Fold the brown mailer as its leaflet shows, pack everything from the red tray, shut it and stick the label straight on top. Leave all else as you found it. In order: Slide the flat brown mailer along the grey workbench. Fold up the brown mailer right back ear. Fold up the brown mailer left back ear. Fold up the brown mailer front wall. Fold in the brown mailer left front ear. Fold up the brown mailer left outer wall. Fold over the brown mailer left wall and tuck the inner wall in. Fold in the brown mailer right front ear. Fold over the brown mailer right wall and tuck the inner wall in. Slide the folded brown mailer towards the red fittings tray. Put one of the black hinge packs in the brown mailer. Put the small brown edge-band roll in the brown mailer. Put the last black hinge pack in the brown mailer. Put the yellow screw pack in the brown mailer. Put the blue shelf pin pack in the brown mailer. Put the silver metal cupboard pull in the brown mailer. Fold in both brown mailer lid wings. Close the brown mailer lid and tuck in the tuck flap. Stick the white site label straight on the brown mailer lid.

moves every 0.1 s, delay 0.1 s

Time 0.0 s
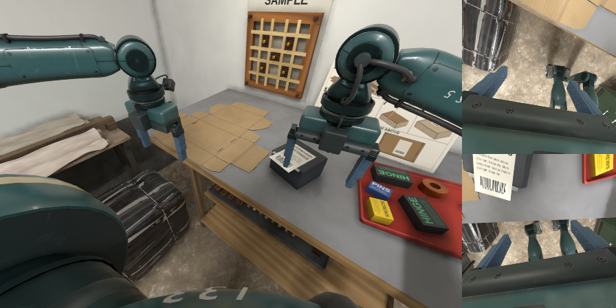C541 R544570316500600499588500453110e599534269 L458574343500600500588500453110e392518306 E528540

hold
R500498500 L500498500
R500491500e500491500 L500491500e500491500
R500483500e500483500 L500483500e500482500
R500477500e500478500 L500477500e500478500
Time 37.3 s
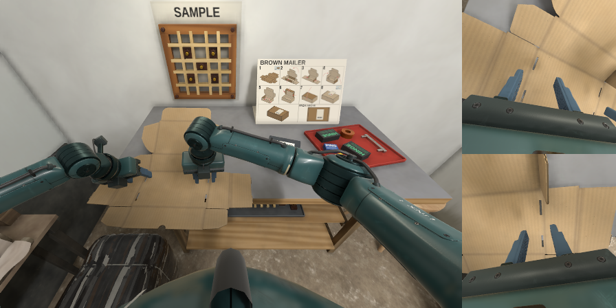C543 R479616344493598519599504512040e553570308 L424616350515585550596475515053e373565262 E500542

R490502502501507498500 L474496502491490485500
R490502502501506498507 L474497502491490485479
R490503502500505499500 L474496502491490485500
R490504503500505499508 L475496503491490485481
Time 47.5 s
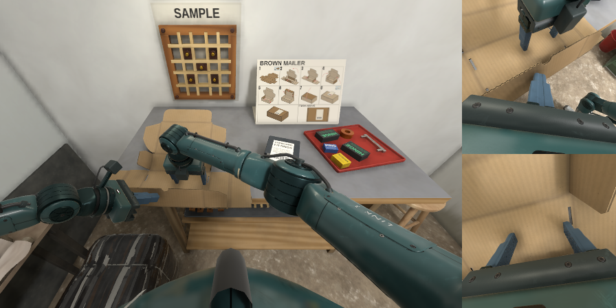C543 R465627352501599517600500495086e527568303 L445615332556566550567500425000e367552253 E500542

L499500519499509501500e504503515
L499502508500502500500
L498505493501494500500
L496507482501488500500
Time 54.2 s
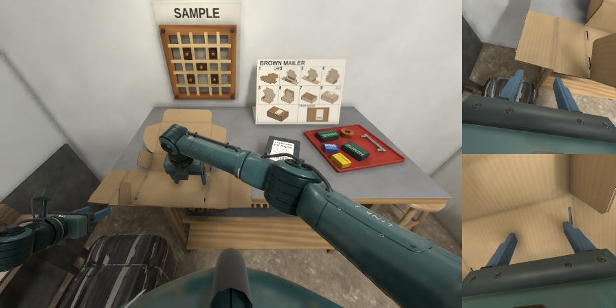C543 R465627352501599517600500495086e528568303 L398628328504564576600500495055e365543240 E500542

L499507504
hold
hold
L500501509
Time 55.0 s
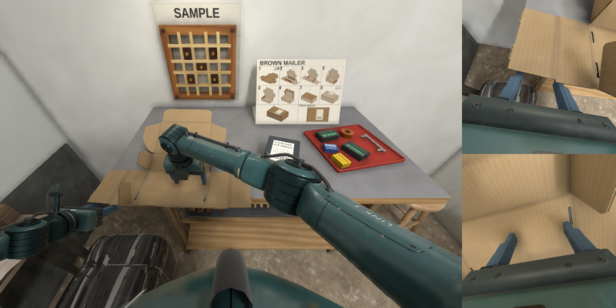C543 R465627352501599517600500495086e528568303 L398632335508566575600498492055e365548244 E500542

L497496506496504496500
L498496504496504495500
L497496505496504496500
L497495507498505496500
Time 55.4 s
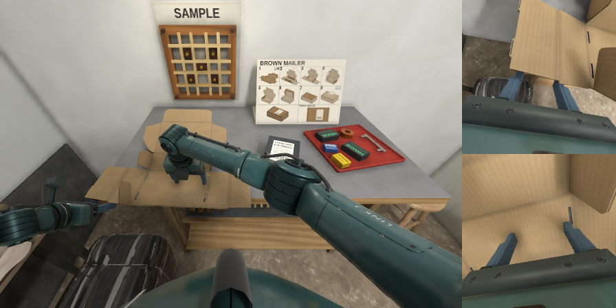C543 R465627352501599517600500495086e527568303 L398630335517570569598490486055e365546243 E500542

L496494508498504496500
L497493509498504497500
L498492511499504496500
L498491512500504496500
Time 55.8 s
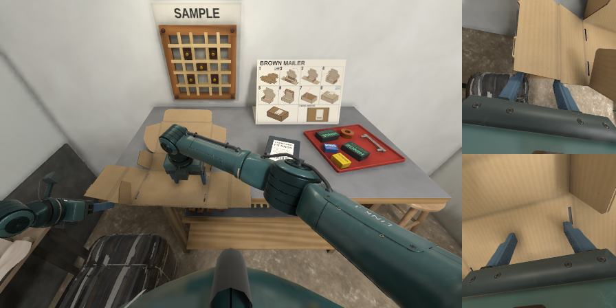C543 R465627352501599517600500495086e527568303 L398629335525574562597483481055e365546243 E500542

L499490513500505496500
L502486514499506495500
L506480515498507492500
L514474516497507492500
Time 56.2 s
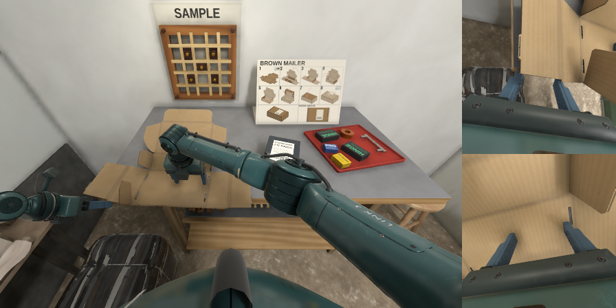C543 R465627352501599517600500495086e528568303 L398628334535577553593473477056e365546243 E500542

L522468515496505496500
L530468514496503499500
L530482504492501501500
L528493499492500501500
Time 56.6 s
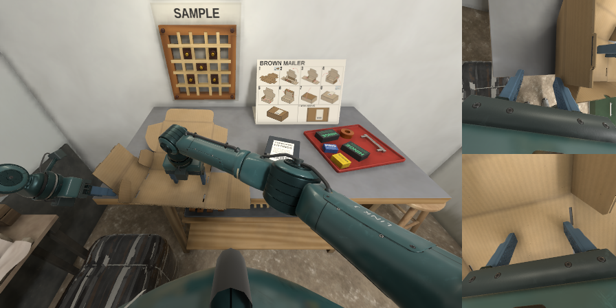C543 R464627352501599517600500495086e527568303 L406617337542581542591465476055e365546246 E500542

L529498499495500501500
L517501500499500500500
L494501502502500499500
L477503504504501498500
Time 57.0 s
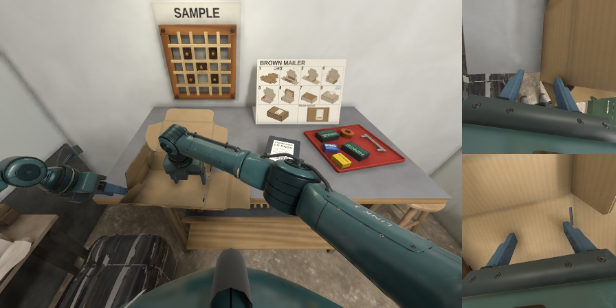C543 R465627352501599517600500495086e527568303 L414616336540583538591465478055e366548249 E500542

L472508504508501498500
L474514505510500498500
L475518504511500500500
R502511497498499500493 L476517498508498500500
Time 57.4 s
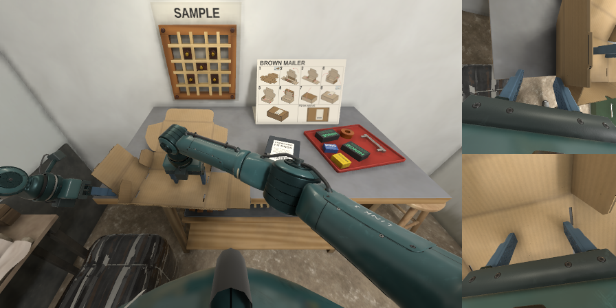C543 R464627352501599517600500495086e527568303 L403619338543577547590466473055e365546245 E500542

R502501496497499500500 L475511488502496498500
R502490495496499499487 L480504486496494496504
R501479496497500500500 L490500491491492494500
R501474497498500501493e505488507 L497499496489490492500
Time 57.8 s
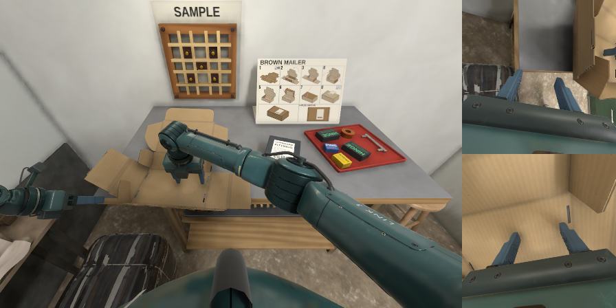C543 R465623350501599513600499496073e528567303 L394623333542575551591463480059e365544241 E500542

R502475498498500500500e504486506 L499499498488490491500
R502476499497500500493 L499499499488491491504
R505477501497500501500 L500498499488491491500
R510481505498499502496 L500498499488490491504
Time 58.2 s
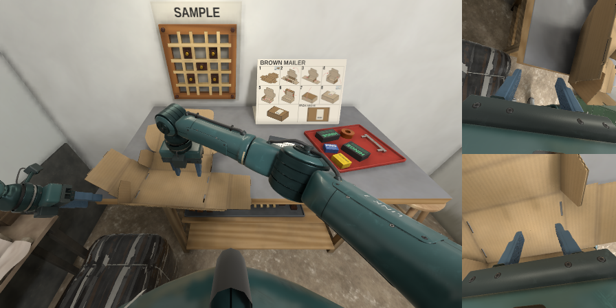C543 R466613350501600510600500495058e530562306 L394622332546578543586449501063e365544242 E500542

R514484510498498503500 L500497499486488490500
R516487512498498503496 L501497499483486488504
R516489512499498503500 L501496500480484485500
R516489512499498504496 L501495500478482484505
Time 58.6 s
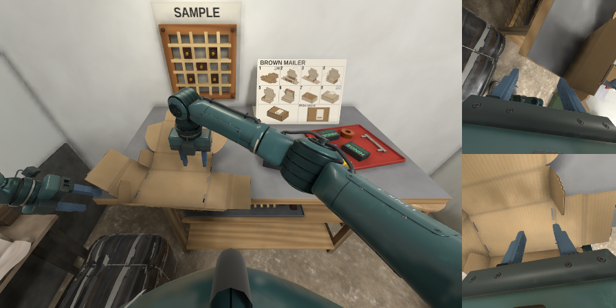C543 R472606354496600507600504498050e536560308 L394621332552578534573439530071e365546244 E500542

R517489512499498504500 L501494500478482484500
R517488512499499503496 L501494499478482484505
R517489513499499503500 L502495500478482483500e502504511
R515492513499498503500 L501494500478482483504e502502512
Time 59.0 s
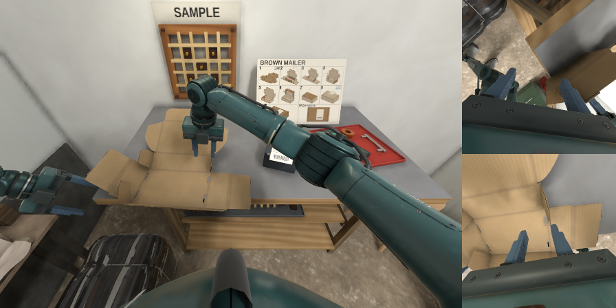C543 R480601359491599506600510500042e542558310 L394618331563574524544441567081e366549248 E500542

R512496514499498503500 L501493501478482483500
R508501514 L501494501478482484505
R503507512 L501494501478482484500
R499508508500500500497 L501495501483486487500
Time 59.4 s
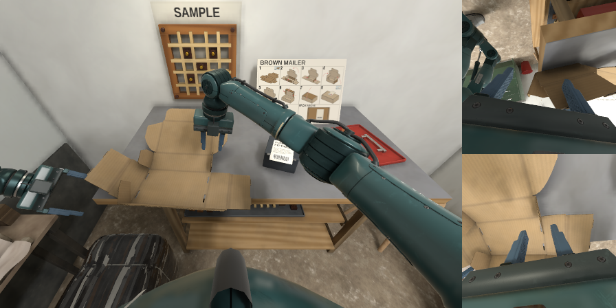C543 R484600365487599504599513502042e545556311 L395615332575564520509461592090e367550253 E500542

R499505504 L501498500492493494500
hold
hold
hold
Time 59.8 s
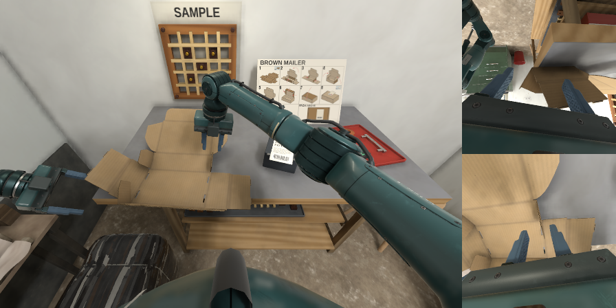C543 R484601367487599504599513502039e543556311 L395614332578559520496472596090e368551254 E500542

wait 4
L500499499
hold
hold
hold
R501508501500501501496 L501499501
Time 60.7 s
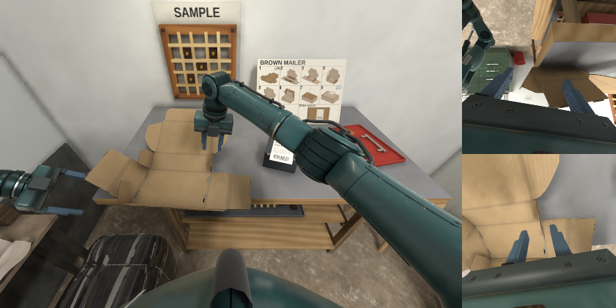C543 R484602367487599504599513502039e543556311 L395614332578559520497472596090e367551254 E500542

R502516501500502501500 L501498503500501500500
R501520501500502500494 L502497504500502501500
R498520501 L502498504
R497520501500500500494 L501498503501501501500
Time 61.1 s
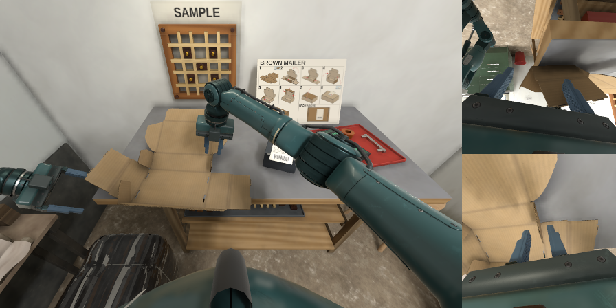C543 R485607367486599504599514500029e543559310 L395613333578560519498472596090e368551255 E500542

R498518501 L501498503
R499511500
hold
R500500500
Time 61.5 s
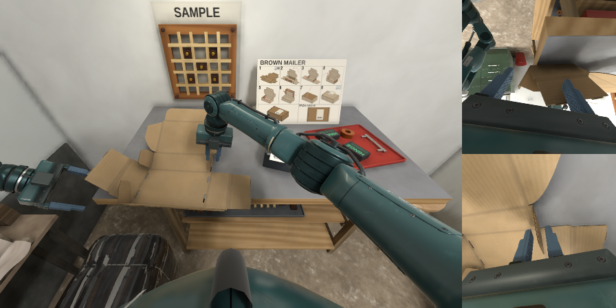C543 R484614367486599504599514500023e541562309 L396612334577560519499471596090e368551255 E500542

R500500501500500500494
hold
R500500500500500500494
hold
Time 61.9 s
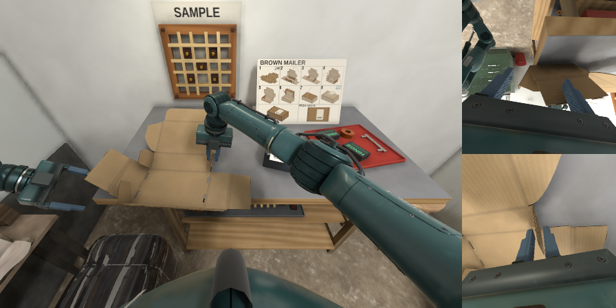C543 R484614367486599504599514500017e541562309 L396612334577560519499471596090e368551255 E500542

R500500500500500500497
hold
R499500500500500500497
R500500500
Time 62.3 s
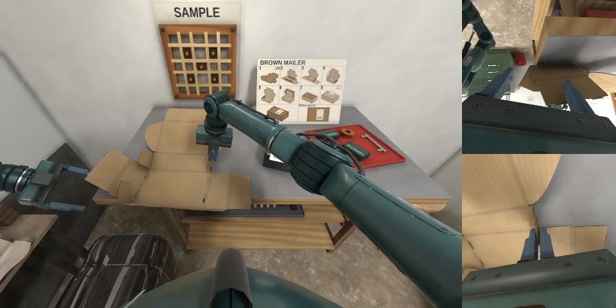C543 R484614367486599504599514500006e541562309 L396612334577560519499471596090e368551255 E500542

R500500499501500500500
R500499497507501498500e515505502
R499499494514502496500
R498499491517503495500
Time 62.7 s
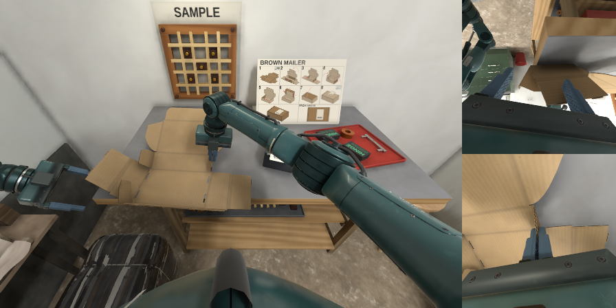C543 R483614367488599509599512500003e544562309 L396612334577560519499471596090e368551255 E500542

R498500491517503495500
R497501491517502495500
R498502491517503495500
R498502491516503496500
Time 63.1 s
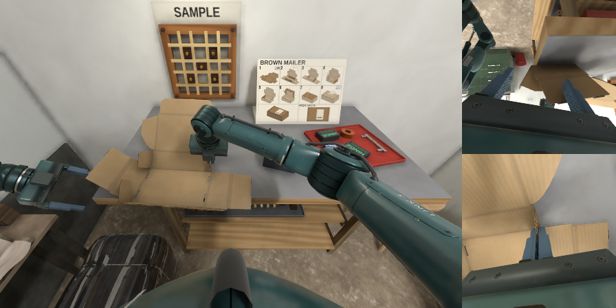C543 R482613363496593536600505498003e551567309 L396612334577560519499471596090e368551255 E500542

R498503492515503496500
R498505491514503497500
R498507490511502497500
R498510489505501498500e498504498
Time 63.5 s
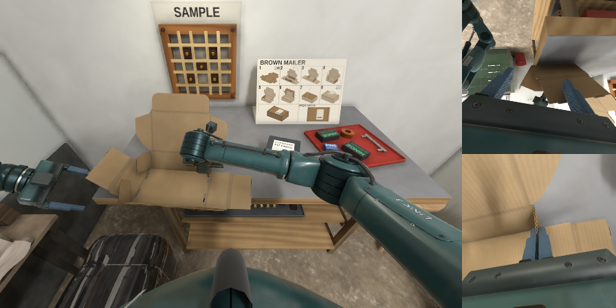C543 R482614359503581558600501493003e552570308 L396612334577560519499471596090e368551255 E500542

R499514488e499504498
R499516487
R499517487
R500515491
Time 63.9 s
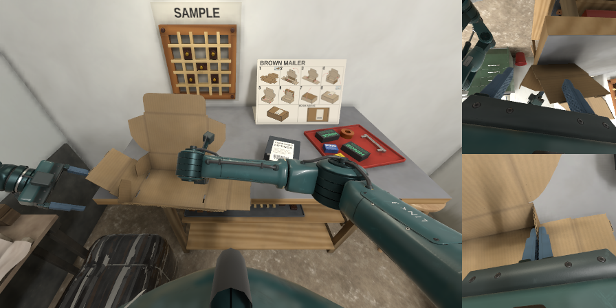C543 R481616355505576564600500492003e552572307 L396612334577560519499471596090e368551256 E500542

hold
R500508498496500500504
hold
hold
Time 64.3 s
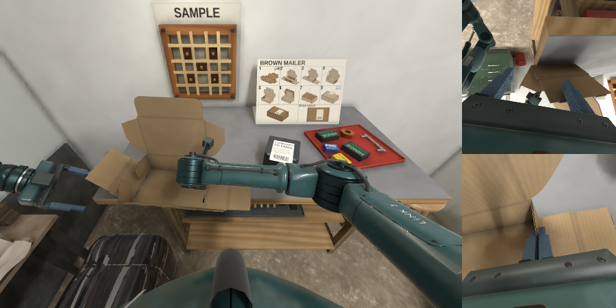C543 R481618353505577564600500492003e552573307 L396612334577560519499471596090e368551256 E500542

hold
hold
R501507500501500499490 L505495504500502501500
R501507499503500499500 L510490508502503504500
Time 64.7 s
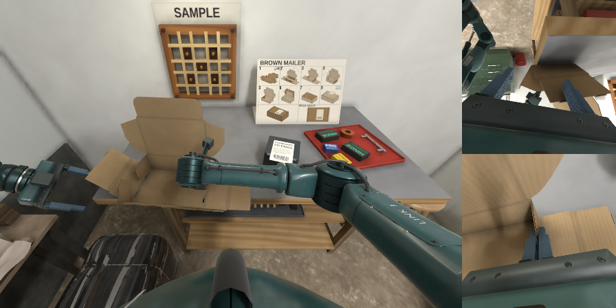C543 R481618353505577563600500492003e552573307 L396612334577560519499471596090e368551255 E500542

R501507500502500499500 L514489506504501509500
L515489502506499513500
L516489500507499515500
L517491500508499516503
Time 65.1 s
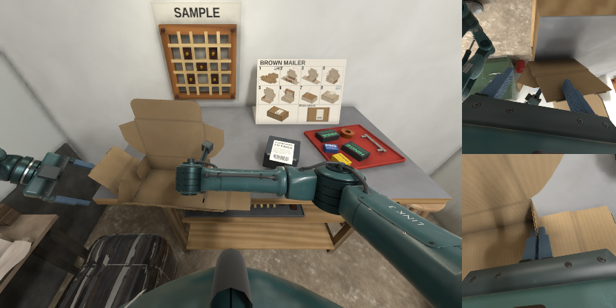C543 R481619352505574567600500492002e552574306 L402608336570568521505466594090e367548253 E500542

L517494500508499516500
L516496499509500515511
L514504499512500514500
L512510499515499513505
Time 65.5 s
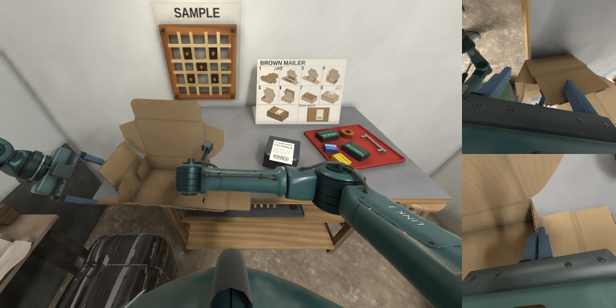C543 R481619352505574567600500492002e552574306 L409605335552580532513456589102e366545246 E500542

L513510499512496507500
L515507499508493500500
L514504500504490495500
L512502500502488491500
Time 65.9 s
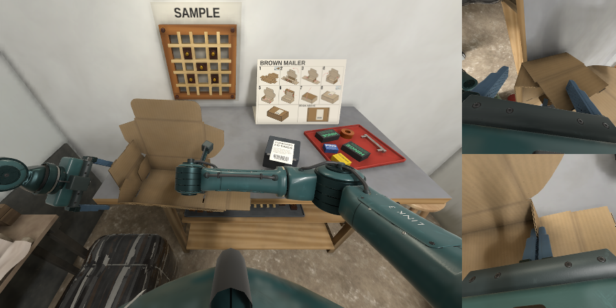C543 R481619352505574567600500492002e552574306 L415608335540578549513442581107e365543242 E500542

L511501501501487490500
L511501501501487491500
L507500501500492494500
L502501500
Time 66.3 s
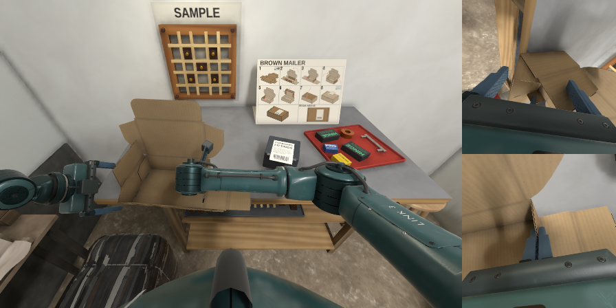C543 R481619352505574567600500492002e552574306 L420608335540571558490440579107e365543241 E500542

hold
L500501500500500500500
hold
hold
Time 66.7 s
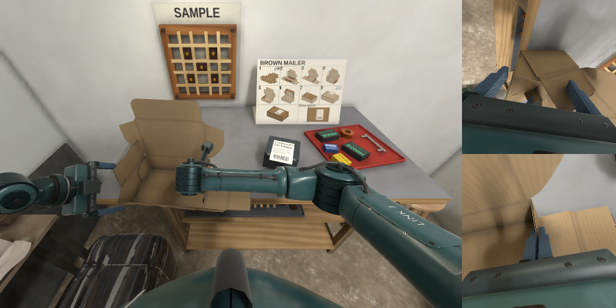C543 R481619352505574567600500492002e552574306 L421608335540570559487440579107e365543241 E500542

L501499505500500501489
L503497508501500502475
L504496509502499502500
L505497508503498501474
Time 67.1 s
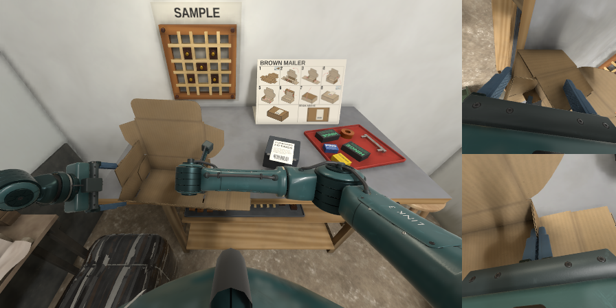C543 R481619352505574567600500492002e552574306 L421607336539570560487439579091e365544242 E500542

L506498508504499501500
L508499507504501502487
L509501504500505505500
R500505500 L510504502494509507496
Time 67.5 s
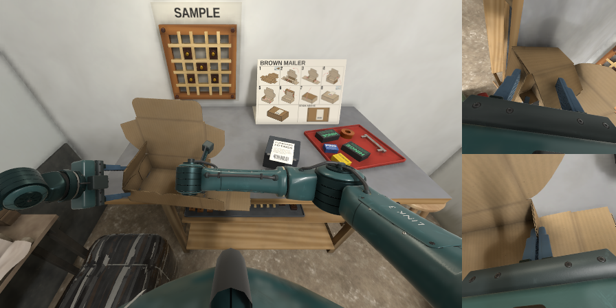C543 R481619353506573568600500491002e552574306 L424607339536568563489436576065e365545244 E500542

L510505501491512508500
L510505500491514508500
L509505499492514507500
L508505499492514507496
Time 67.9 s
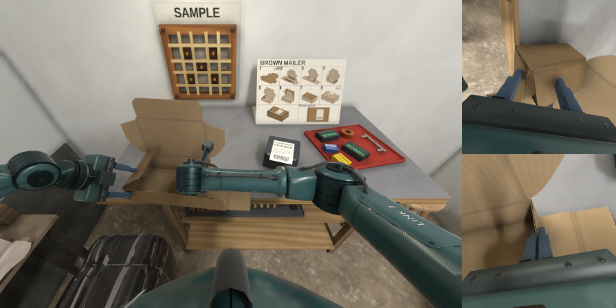C543 R481619353506573568600500491002e552574306 L427608339536579549510445583062e366547250 E500542

L507505498493515507500e504500519
L506504498494514506500e504501516
L504503499496509504500e503502511
L502502500498504501500
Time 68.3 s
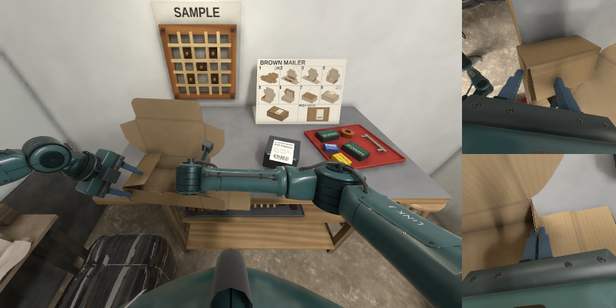C543 R481619353506573568600500491002e552574306 L429609338536587534531455584058e368548258 E500542

hold
hold
L496505502500497508500
L491508504500495516506
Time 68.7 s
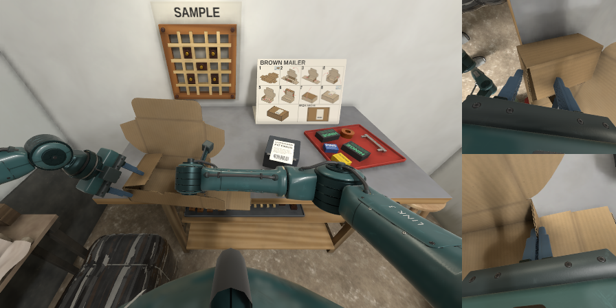C543 R481619353506573568600500491002e552574306 L429609338535588533533456584058e368548259 E500542

L488507504500505515500
L489504503499517509509
L490503502498523506500
L491503503499524505503
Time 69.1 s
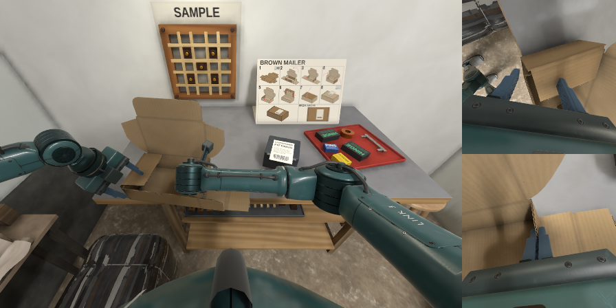C543 R481619353506573568600500491002e552574306 L425611339523593530551462577070e370548262 E500542

L491502503499524505500
L491502504499524505497
L493502506499524504500
L495502507499524503490
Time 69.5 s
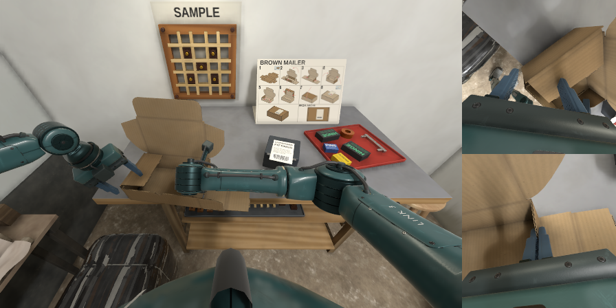C543 R481619352506573568600500492002e552574306 L422611341526594521578467554070e370549265 E500542

L496501508500525503500
L498501508500525503494e507498516
L499501508500524502500e508498517
L499502508500524501497
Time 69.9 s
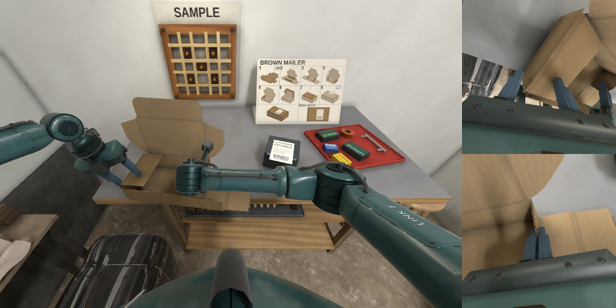C543 R481619353506573568600500492002e552574306 L421610344529595510593469521058e373549271 E500542

L500502508501524500500
L500503507501522500500
L500503505501514500500
hold
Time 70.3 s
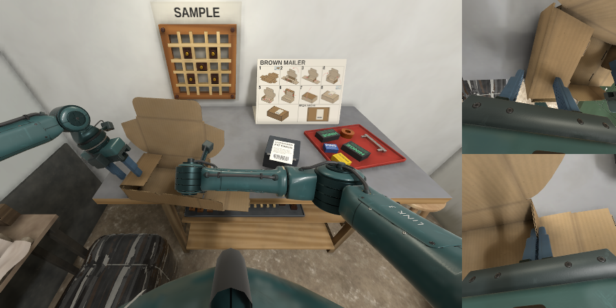C543 R481619353506574568600500492002e552574306 L422610347532595501594469489055e377550277 E500542

hold
hold
L506501500502501501487
L512501500504502503488
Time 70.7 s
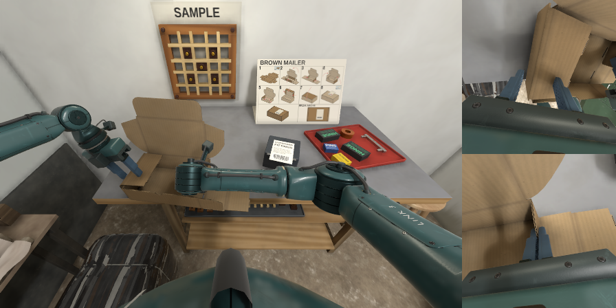C543 R481619353506574568600500492002e552574306 L422610347532595501594469486055e377550278 E500542

L511508500504502508500
L505517500503500513500
L501522500502498515500
L500523500502498515495
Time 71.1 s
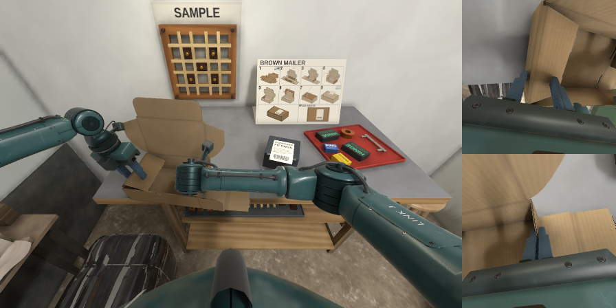C543 R481619353506573568600500492002e552574306 L426613347519598506597482483043e378550279 E500542

L499519500502499513500
L499517500501500510497
L499517500500500505500
L500515499
